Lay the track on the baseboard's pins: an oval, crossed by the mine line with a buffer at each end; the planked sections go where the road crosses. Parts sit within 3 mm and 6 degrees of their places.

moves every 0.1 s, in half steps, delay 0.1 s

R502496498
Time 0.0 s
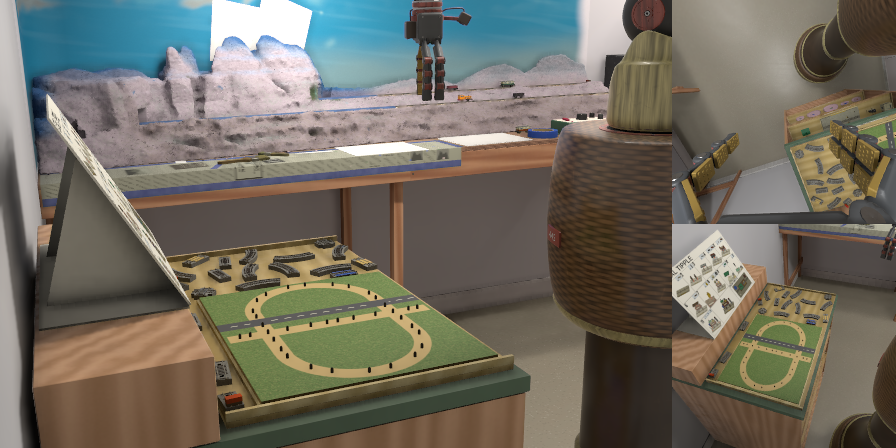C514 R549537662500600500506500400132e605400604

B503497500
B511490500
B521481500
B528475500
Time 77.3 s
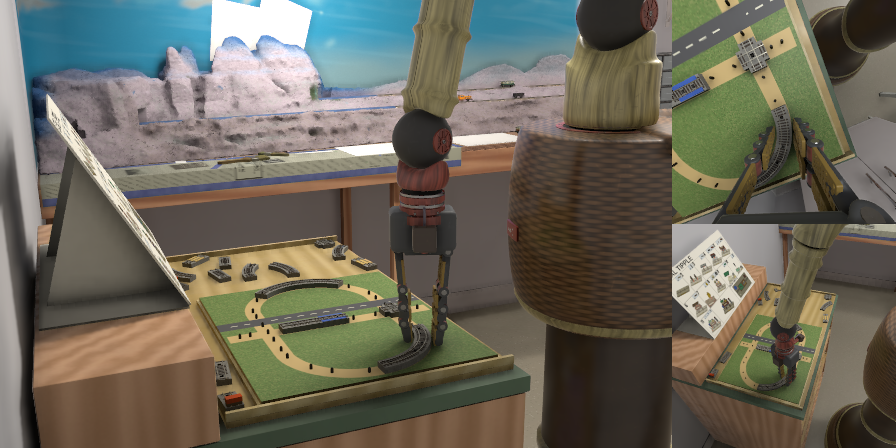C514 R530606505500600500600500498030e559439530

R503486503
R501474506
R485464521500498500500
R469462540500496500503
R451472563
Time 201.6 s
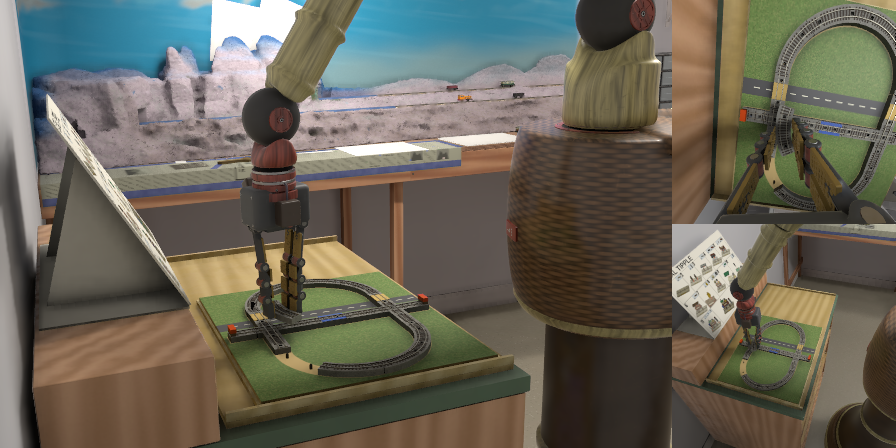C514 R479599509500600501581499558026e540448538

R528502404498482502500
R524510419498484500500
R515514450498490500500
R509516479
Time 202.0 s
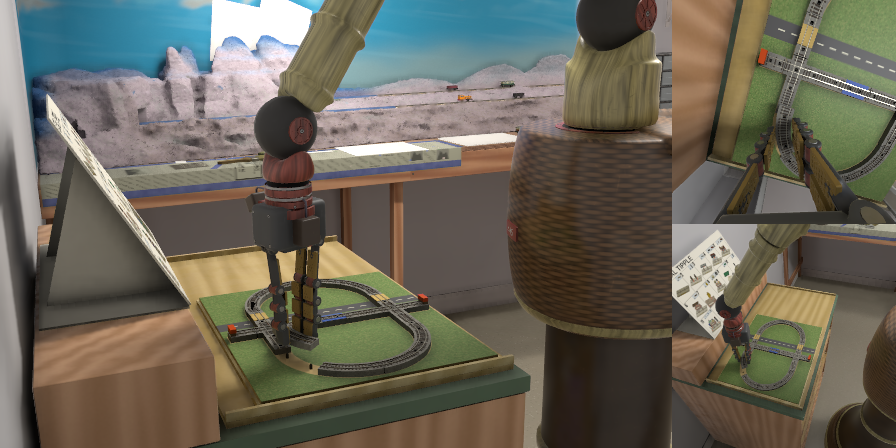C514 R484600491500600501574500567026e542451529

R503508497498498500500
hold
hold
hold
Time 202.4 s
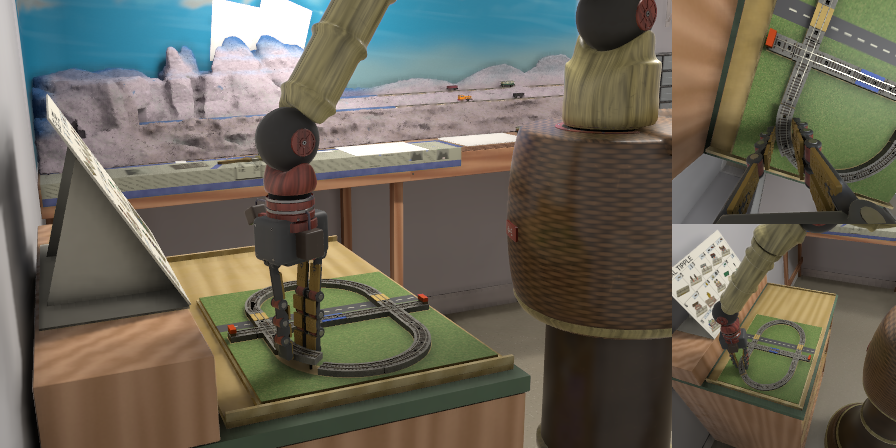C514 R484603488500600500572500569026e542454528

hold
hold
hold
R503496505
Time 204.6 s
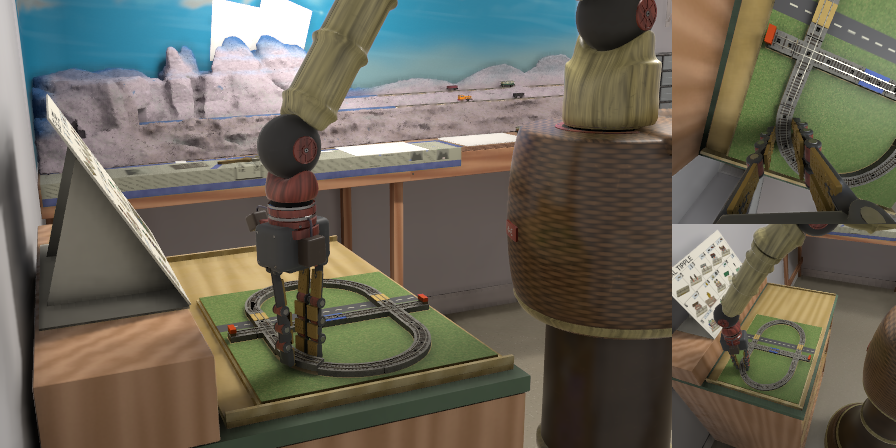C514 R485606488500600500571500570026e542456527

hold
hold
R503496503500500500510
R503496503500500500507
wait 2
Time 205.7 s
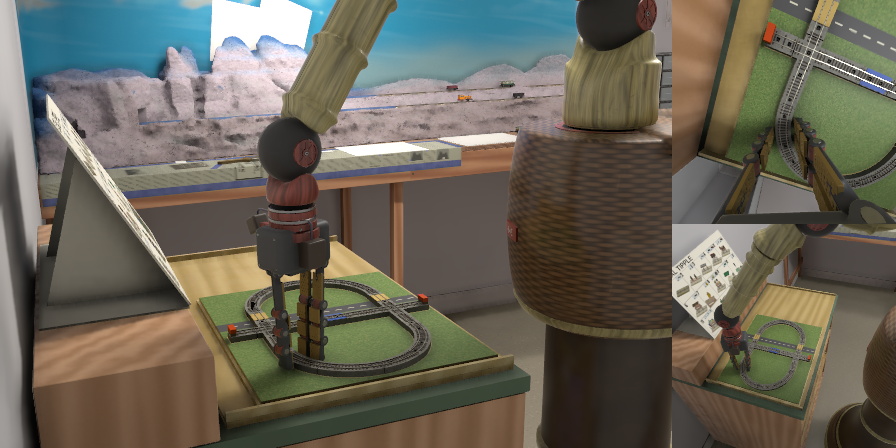C514 R485606488500600500571500570033e542456527

R502472502
R503448503
R507428504500500500540
R512406509500500500540
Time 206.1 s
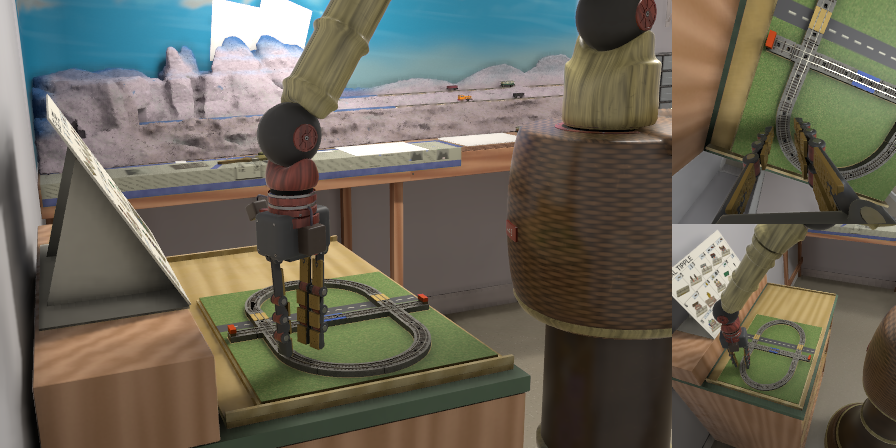C514 R485597488500600500571500570033e544449529

R521396515500500500540
R530394523500500500540
R544404532500500500540
R562430544500500498540
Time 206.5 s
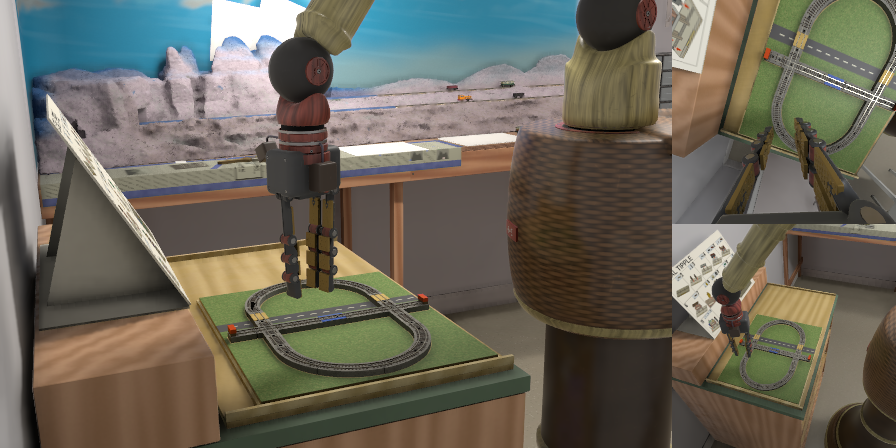C514 R491577492499600500571501570040e553432535

R576458554500500498540
R576480556500500498540
R565492547500500498533
R548498533
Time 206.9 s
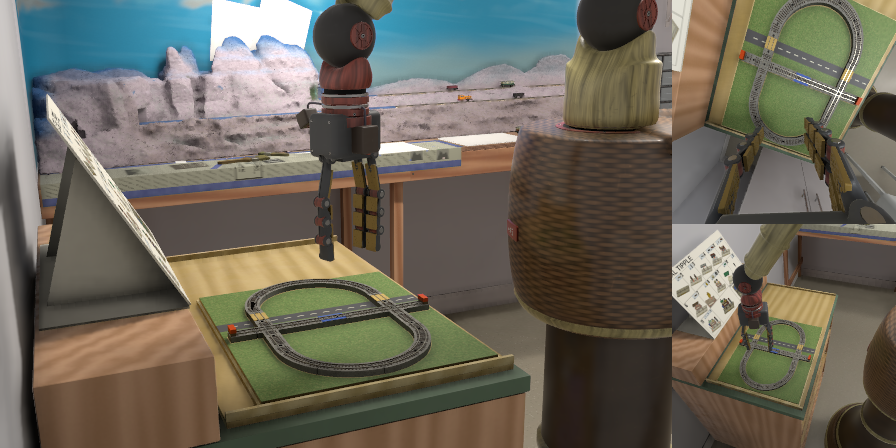C514 R506571503499600499572501570074e563421542

R530500521
R514496511
hold
hold
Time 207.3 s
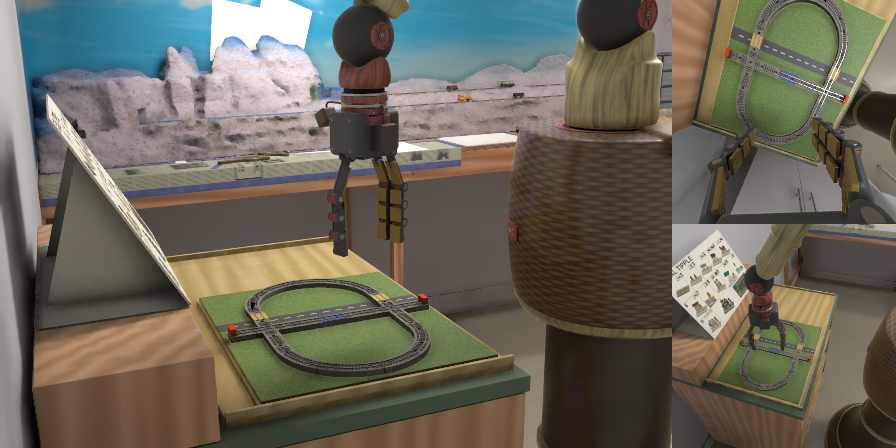C514 R510572505500600500572500570089e564420543

hold
hold
hold
hold
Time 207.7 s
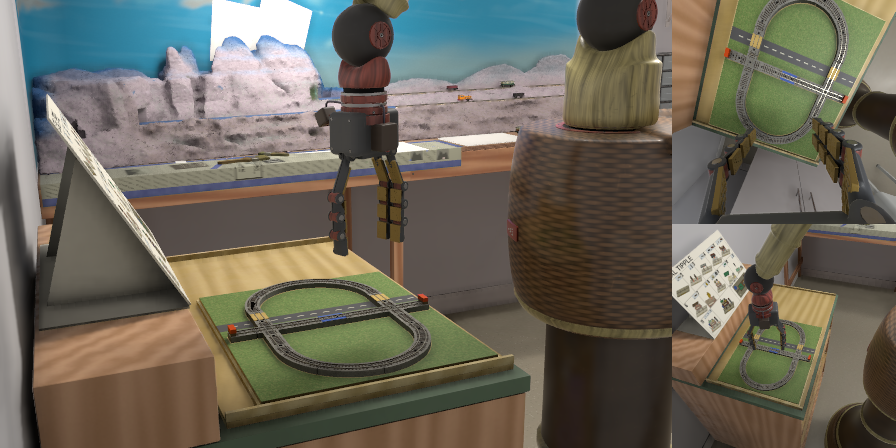C514 R510571505500600500571500570089e564420543

hold
hold
hold
hold
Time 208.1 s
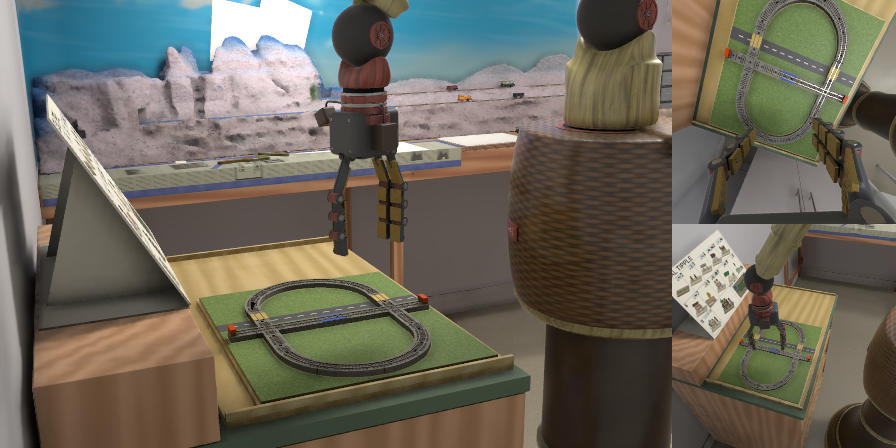C514 R510571505500600500571500570089e564420543

done
